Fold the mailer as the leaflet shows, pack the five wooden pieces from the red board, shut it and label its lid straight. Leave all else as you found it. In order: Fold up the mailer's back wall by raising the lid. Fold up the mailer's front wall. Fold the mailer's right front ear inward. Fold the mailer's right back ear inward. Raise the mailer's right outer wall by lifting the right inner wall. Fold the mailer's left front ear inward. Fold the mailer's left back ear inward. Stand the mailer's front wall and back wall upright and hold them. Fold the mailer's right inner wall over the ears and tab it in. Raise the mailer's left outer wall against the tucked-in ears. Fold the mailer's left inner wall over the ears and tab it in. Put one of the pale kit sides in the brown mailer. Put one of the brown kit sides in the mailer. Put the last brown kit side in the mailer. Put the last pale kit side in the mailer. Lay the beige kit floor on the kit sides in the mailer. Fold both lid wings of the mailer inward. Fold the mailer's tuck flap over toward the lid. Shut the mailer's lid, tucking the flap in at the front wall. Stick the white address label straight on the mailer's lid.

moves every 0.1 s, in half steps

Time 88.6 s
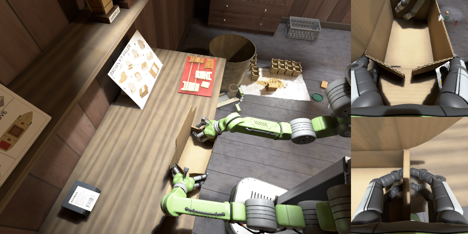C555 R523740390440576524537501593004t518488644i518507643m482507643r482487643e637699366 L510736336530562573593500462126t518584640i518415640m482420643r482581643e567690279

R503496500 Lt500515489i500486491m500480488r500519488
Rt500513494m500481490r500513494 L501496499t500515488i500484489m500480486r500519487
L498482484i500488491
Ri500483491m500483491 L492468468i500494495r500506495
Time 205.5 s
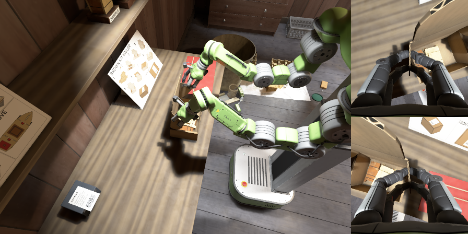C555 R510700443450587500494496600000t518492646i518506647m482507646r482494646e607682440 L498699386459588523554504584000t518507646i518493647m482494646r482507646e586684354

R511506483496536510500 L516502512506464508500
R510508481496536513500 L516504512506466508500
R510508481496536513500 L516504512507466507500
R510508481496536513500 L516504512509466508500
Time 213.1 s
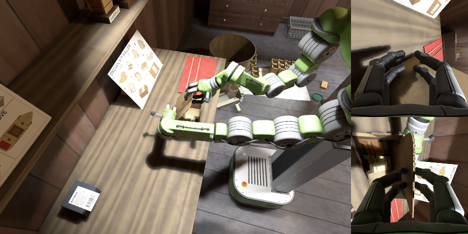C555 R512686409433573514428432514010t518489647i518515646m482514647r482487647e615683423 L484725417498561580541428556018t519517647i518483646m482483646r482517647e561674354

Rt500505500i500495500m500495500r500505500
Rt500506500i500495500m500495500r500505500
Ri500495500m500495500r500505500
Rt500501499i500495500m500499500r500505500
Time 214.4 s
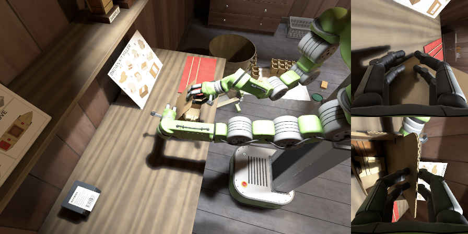C555 R513687409420558516443419511000t518495646i518509646m482508646r482494645e623692425 L484725417498561580541428556018t519517647i518483646m482483646r482517647e560674354

R511506500508500544500
R511508500508500544500
R514512500509500545500
R517514497509500545500
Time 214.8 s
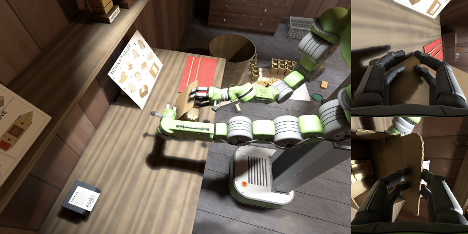C555 R515688409407530519470405506000t518496646i518510647m482510647r482494645e635703429 L484725417498560580540428556018t519517647i518483646m482483646r482517647e560674354

R517514497509500545500t500514493i500477487m500476487r500519490 L504498501
R516516498509500545500
R511516500509500545500
R510518498509500545500
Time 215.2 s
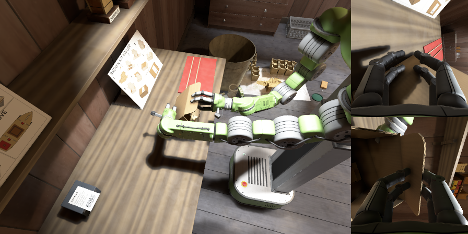C555 R518691409402499520501400499000t518496645i518510647m482510647r482494645e644711433 L484725417498561580540428556018t519517647i518483646m482483646r482517647e560674354

R508518500509500545500t500513494i500476486m500475486
R508518500509500545500
R506516500509500545500
R504518499508498544500
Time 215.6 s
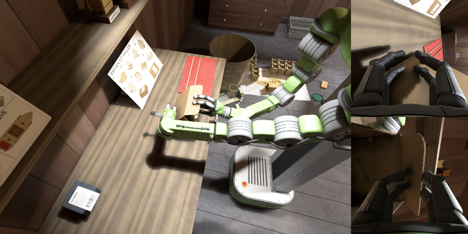C555 R519695408407468519531405493000t518496646i518511647m482510647r482494645e645718433 L484725417498561580540428556018t519517647i518483646m482483646r482517647e560674354

R504524499506498528500
R503530500t500512494i500475486m500474485r500518491
R496534501
R489538503
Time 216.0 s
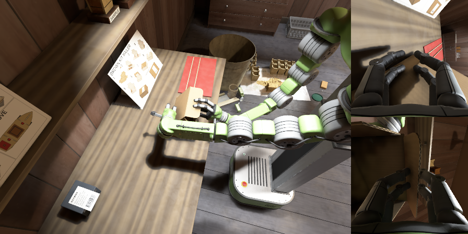C555 R519700408412456517543410491000t518496646i518510646m482509646r482496645e643720432 L484725417498561580541428556018t519517647i518483646m482483646r482517646e560674354

R479538505
R473532508
R480520506
R492512503499500499500t500515492i500479489m500477488
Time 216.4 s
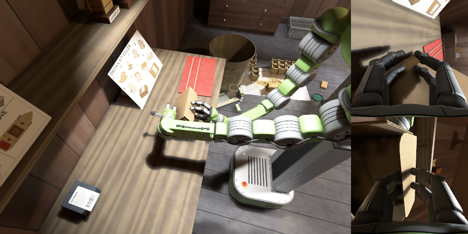C555 R515705409413455517544411491000t518494647i518508645m482508645r482494646e639720431 L484725417498560580541428556018t519517647i518483646m482483646r482517646e560674354

Lm500501500
hold
R499510501t500511494i500484492m500482491r500515492 Lr500502501
R511508500t500504499i500494498m500494498r500505498
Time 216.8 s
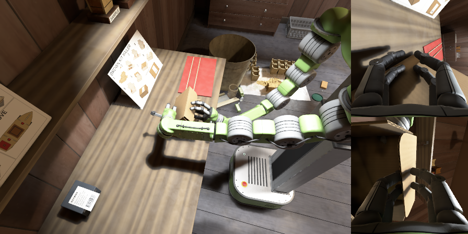C555 R516705409413454517545411491000t518494647i518508645m482508645r482494646e638720431 L484725417498560580541428556018t519517647i518483646m482483646r482517647e560674354

R524504498498500493500t500499500i500501500m500501500r500499500
R530492495497500489500t500499500r500499500 Lm500501501
R532480495497500483500t500498500i500502500m500502500r500498500 Lm500500501r500501500
R537474496495502476500t500497500i500501500m500501500r500497500
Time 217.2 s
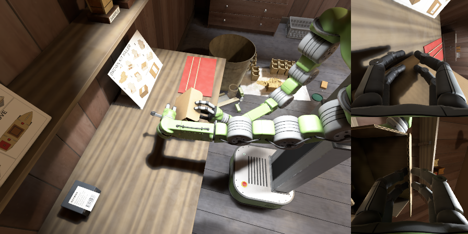C555 R521704408409463518536407493003t518492647i518511646m482511646r482492647e645720433 L484725417499561580541428556018t519517647i518483646m482483647r482518647e560674354

R541474495494502469500t500493500i500505500m500505500r500493500
R544480492492500462500t500488499i500512500m500511500r500488500
R548486491491500458500t500484500i500517501m500516501r500484500 Lr500499499
R547486492491500455500t500483500i500519501m500519501r500482500 Lm500500499
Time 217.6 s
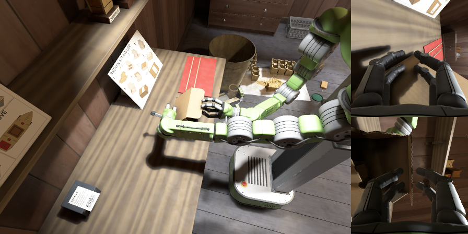C555 R531701406402492520508400499031t518477647i518524646m482523647r482479647e653717438 L484725417499561580541428556018t519517647i518483646m482483647r482518647e560674354

R539480494492500453500t500487500i500514501r500485500
R521466495492500453500i500507500m500507500r500491500
R503456497491500452500i500501500 Lm500499500
R489454500489500454500
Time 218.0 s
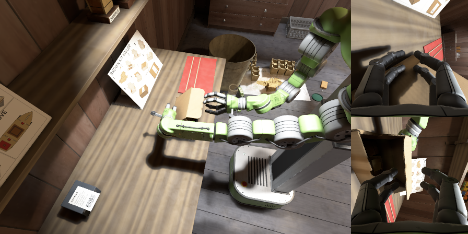C555 R534694405405526520474404505050t518467647i518533647m482533647r482467647e650712436 L484725417498561580541428556018t519517647i518483646m482483646r482517646e560674354

R477458503489500454500
R466466504491500452500
R459472505491500452500
R456478508491500452500
